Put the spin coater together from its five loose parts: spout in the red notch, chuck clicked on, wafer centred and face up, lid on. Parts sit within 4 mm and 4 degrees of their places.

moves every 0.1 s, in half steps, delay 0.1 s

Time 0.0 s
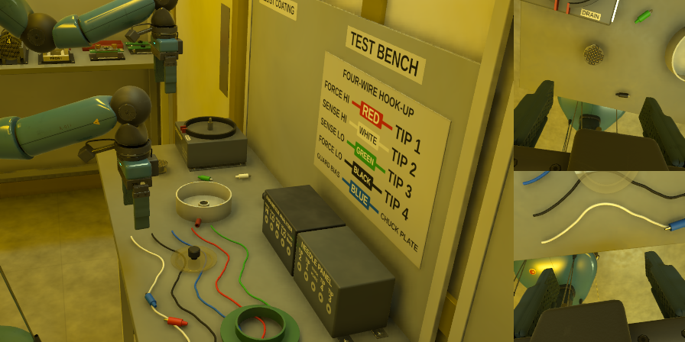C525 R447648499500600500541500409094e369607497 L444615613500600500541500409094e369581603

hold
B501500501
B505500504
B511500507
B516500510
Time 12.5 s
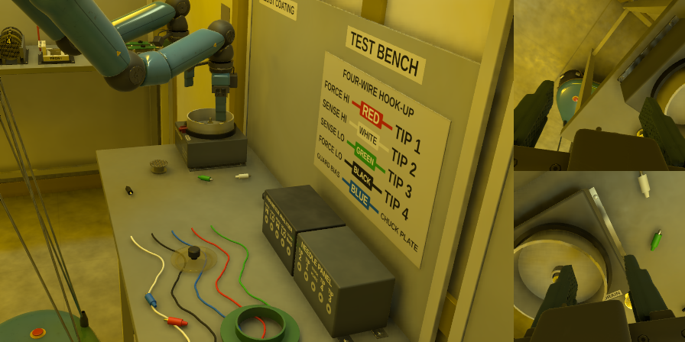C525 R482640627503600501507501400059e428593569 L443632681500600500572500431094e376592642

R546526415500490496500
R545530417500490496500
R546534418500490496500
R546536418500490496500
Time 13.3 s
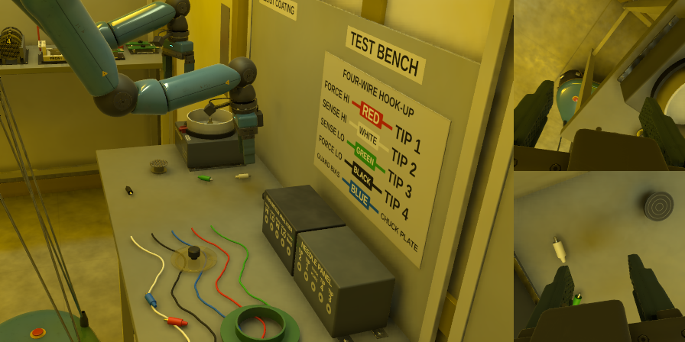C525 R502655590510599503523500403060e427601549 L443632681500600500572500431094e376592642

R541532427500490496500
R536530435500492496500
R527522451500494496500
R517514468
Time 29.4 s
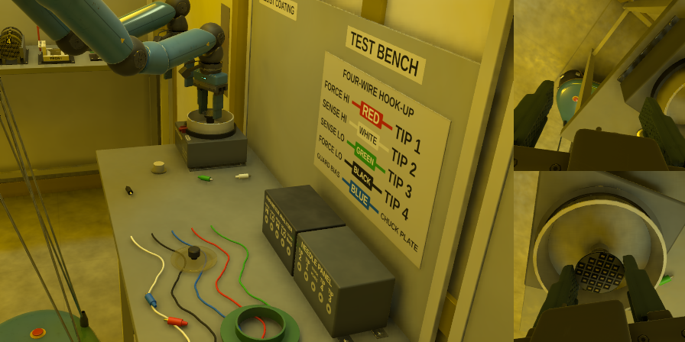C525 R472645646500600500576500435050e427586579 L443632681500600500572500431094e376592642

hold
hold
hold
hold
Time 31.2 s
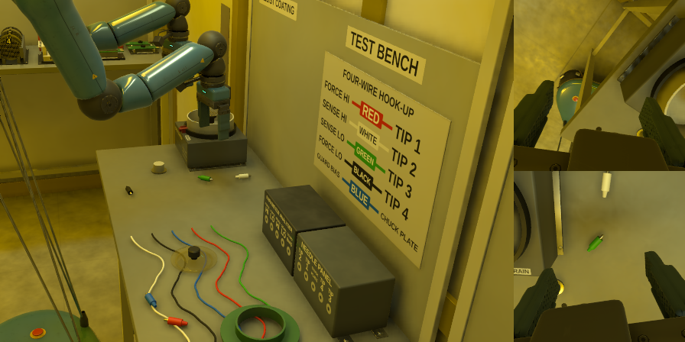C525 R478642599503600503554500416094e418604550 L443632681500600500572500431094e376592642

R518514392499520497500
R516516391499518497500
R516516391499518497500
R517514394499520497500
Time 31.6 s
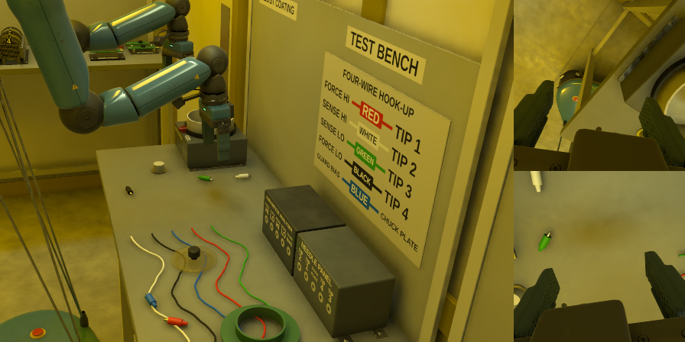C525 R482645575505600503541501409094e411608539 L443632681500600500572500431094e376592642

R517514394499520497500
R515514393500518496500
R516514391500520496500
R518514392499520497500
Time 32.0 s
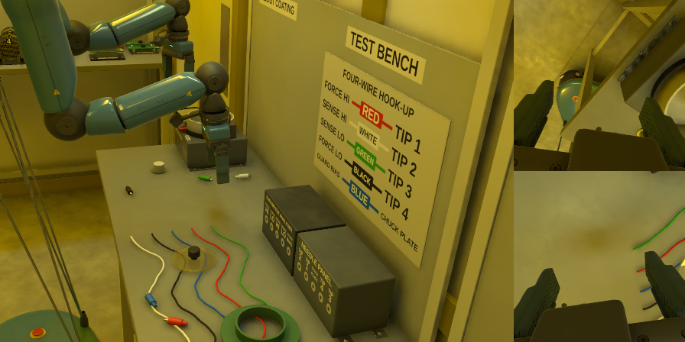C525 R485649551508600503527501404094e405609532 L443632681500600500572500431094e376592642

R518516392499518497500
R518516392499518497500
R518514392499520497500
R519514390498520496500
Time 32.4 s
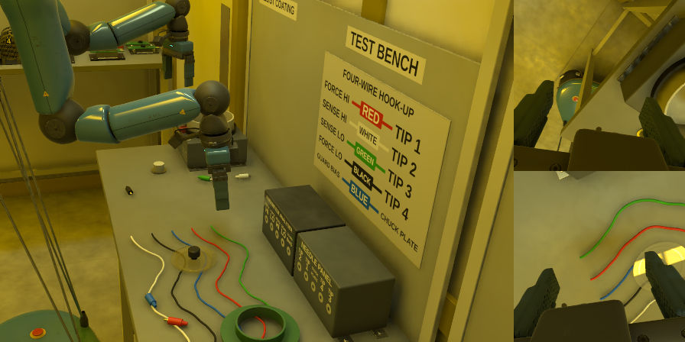C525 R489652527510599502513501401094e404610528 L443632681500600500572500431094e376592642

R519514390498520496500
R518514392499520497500
R518514392499518497500
R519514390498518496500
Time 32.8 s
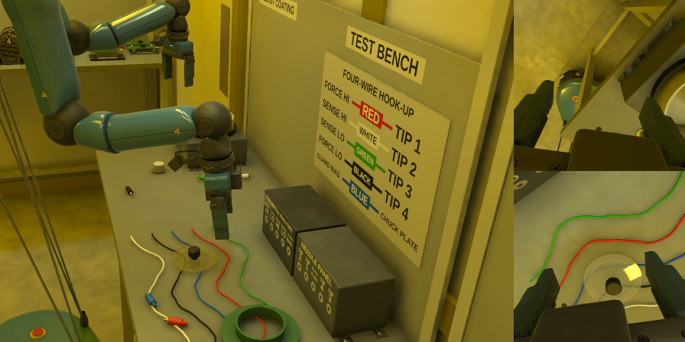C525 R492655502513599501497501400094e408609524 L443632681500600500572500431094e376592642

R519514390498520496500
R519514390499520497500
R519514390498520499500
R519512390497520498500
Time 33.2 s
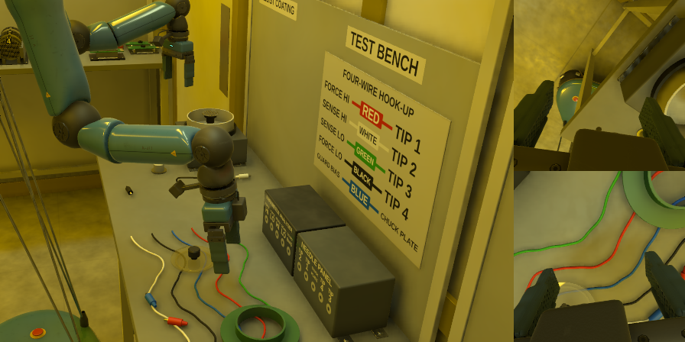C525 R496659478515599498482501402094e415607517 L443632681500600500572500431094e376592642

R518512396498518496500
R516510407498516496500
R511508430498512499500
R506504455498508499500
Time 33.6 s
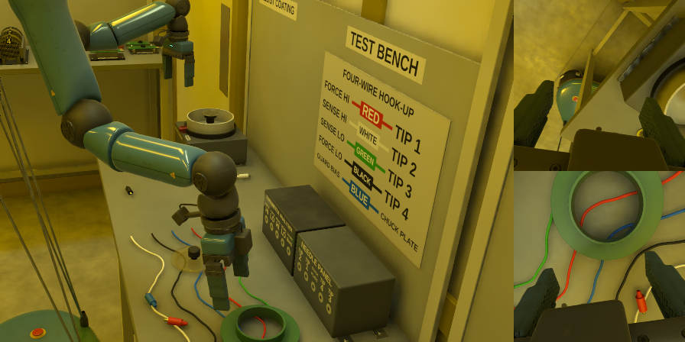C525 R499662456516599495470500405094e423602506 L443632680500600500572500431094e376592642

R503500479
R501498494
hold
R500500500
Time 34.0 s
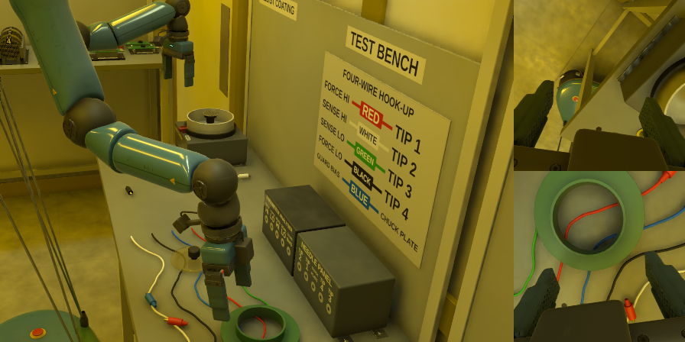C525 R499662452516599494467500406094e426600503 L443632681500600500572500431094e376592642

R503500499
R516504496
R532510493
R546512490
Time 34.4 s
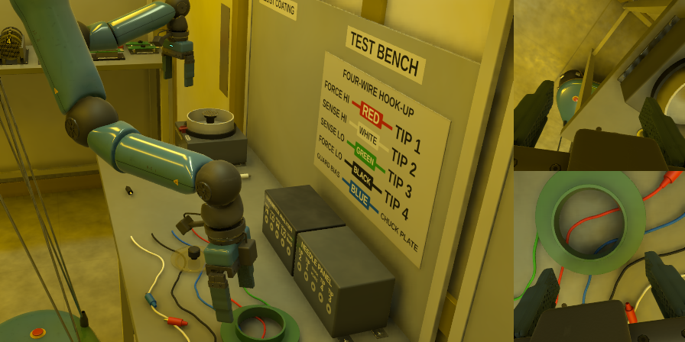C525 R502663451516599494467500406094e427599502 L443632681500600500572500431094e376592642

R551516489
R540520491
R525522494
R511524497
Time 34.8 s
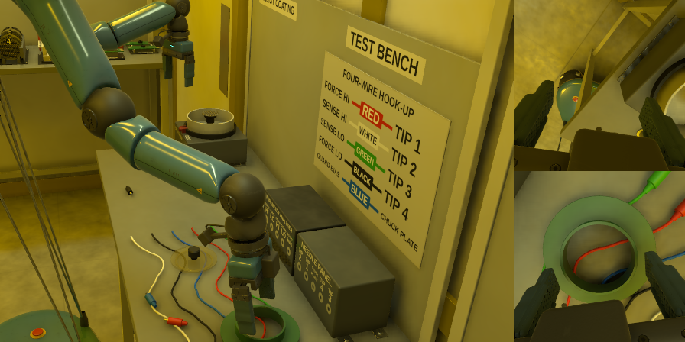C525 R511667449516599494467500406094e437593497 L444632681500600500572500431094e376592642

R503524499
R498524499
R500520500
R500512500
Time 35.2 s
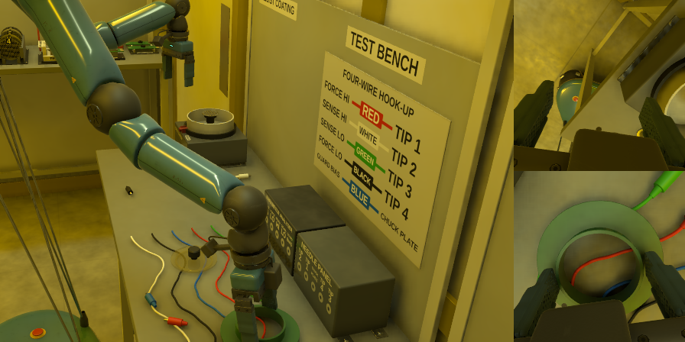C525 R512673449516599494467500405094e440590495 L443632681500600500572500431094e376592642

hold
hold
R497500501500500500496
hold
hold
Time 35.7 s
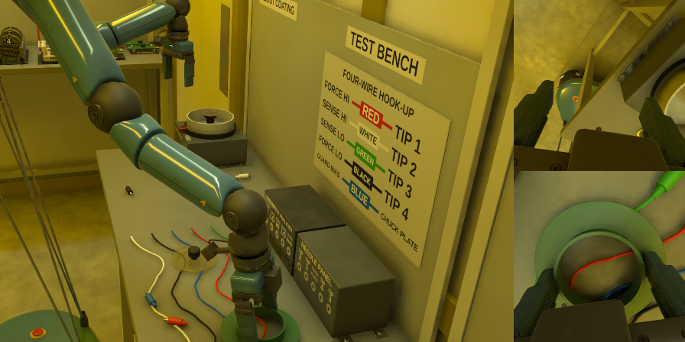C525 R512674449516598494467500405094e440589495 L443632681500600500572500431094e376592642

hold
R500498500500500500496
hold
hold
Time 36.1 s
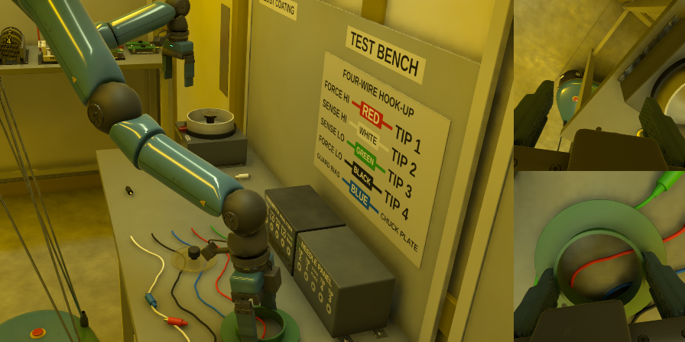C525 R512674449516599494467500405090e440589495 L443632681500600500572500431094e376592642

hold
hold
hold
R501498498
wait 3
R499476502
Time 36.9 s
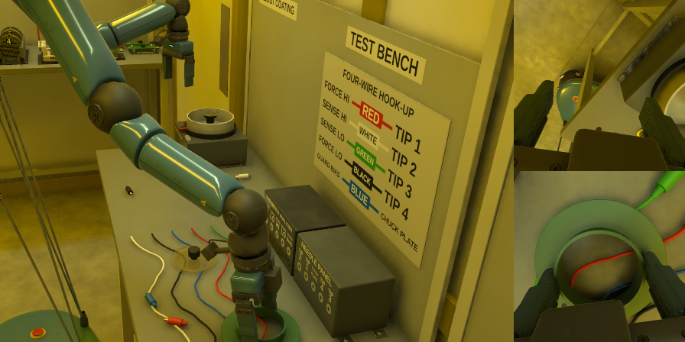C525 R512674449516599494467500405090e441589495 L443632681500600500572500431094e376592642

R498450503
R495434516500498500500
R491428534500496500500
R486440566500492500500
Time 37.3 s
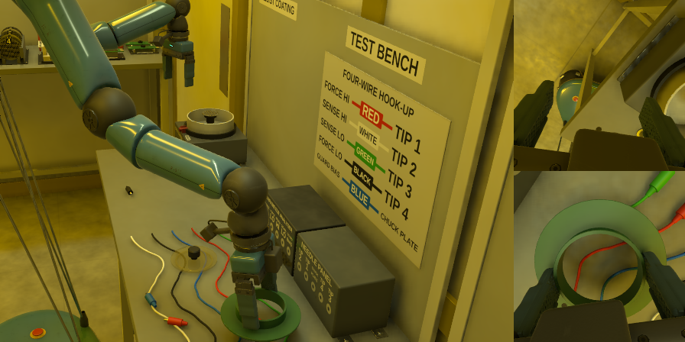C525 R512662451517598494468500405090e437593498 L443632680500600500572500431094e376592642

R481456591502488501500
R479464602502488501500
R480464604500488500500
R477466605500488500500
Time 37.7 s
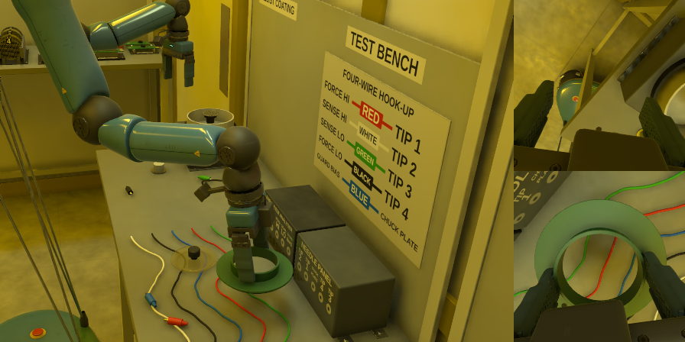C525 R508652471517598495476500403090e428601509 L443632681500600500572500431094e376592642

R477466605502488501500
R477468605502486501500
R479470606503486499500
R479474606503488499500
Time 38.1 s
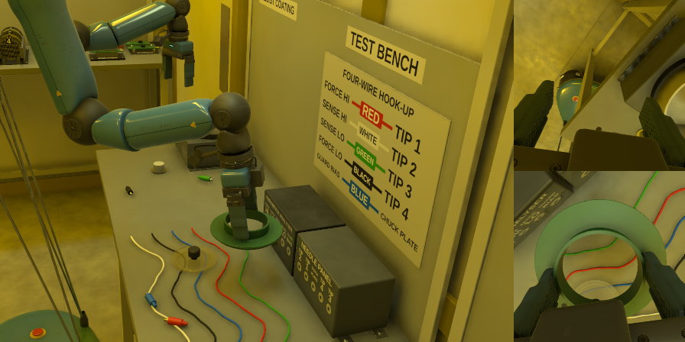C525 R503645494517598497486500401090e420606518 L443632681500600500572500431094e376592642

R479480606502488501500
R477486609500486500500
R477492609500486500500
R477494609502488501500
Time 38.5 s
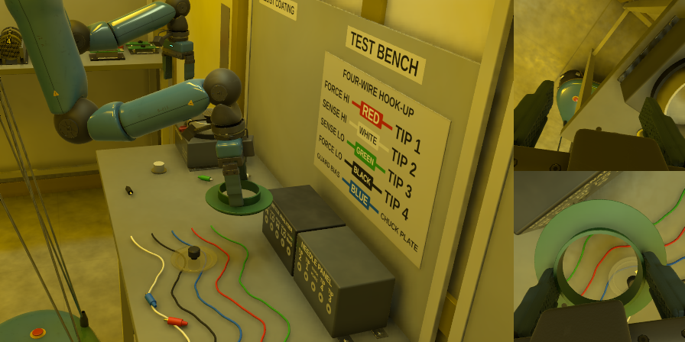C525 R498641518518598499495499400090e413608525 L443632681500600500572500431094e376592642

R478494611502488501500
R478496611502488501500
R477496609502488501500
R478494608503486499500
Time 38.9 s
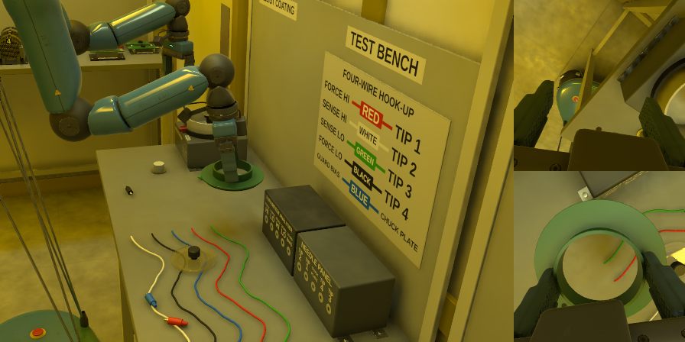C525 R493639542517599500504500400090e409609530 L443632681500600500572500431094e376592642

R478494608503486499500
R477496609500488500500
R478496611500488500500
R478494611502488501500
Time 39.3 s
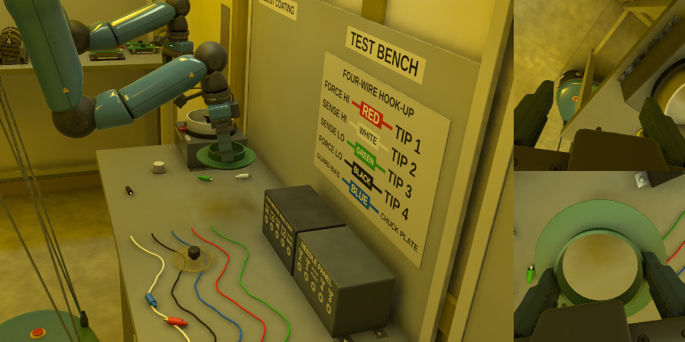C525 R488638566518598502514499401090e409609534 L443632681500600500572500431094e376592642

R476494611502486501500
R477494609502486501500
R477494609502488501500
R477494609502488501500
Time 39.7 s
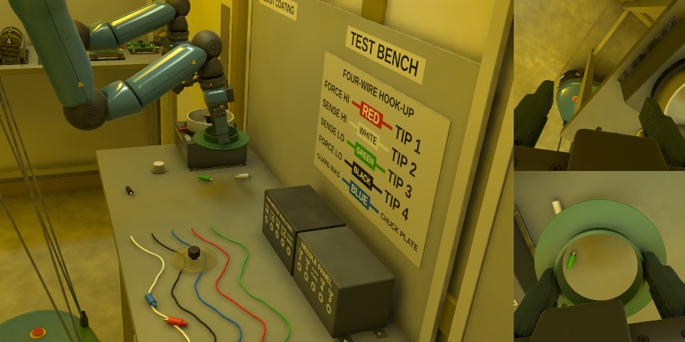C525 R483637590517599504523500403090e412607542 L443632681500600500572500431094e376592642

R477494609501488498500
R478494608501488498500
R478494608502488501500
R478496608502488501500
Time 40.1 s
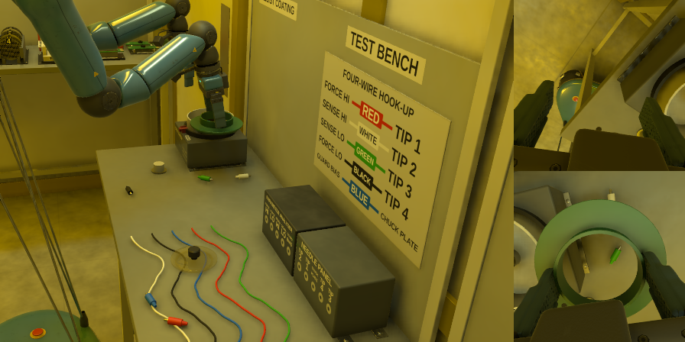C525 R478636614517598505532500405090e417603553 L443632681500600500572500431094e376592642

R476498607502486501500
R479500602502486501500
R481500591501488498500
R484500570501492498500
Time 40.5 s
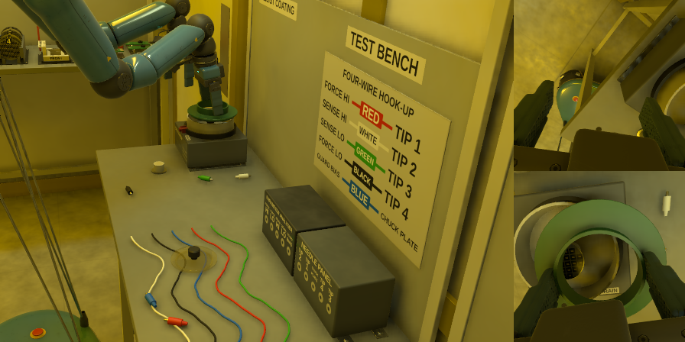C525 R474636637515599507541500409090e420597567 L443632681500600500572500431094e376592642

R489500545
R495500520502498501500
hold
R501498498
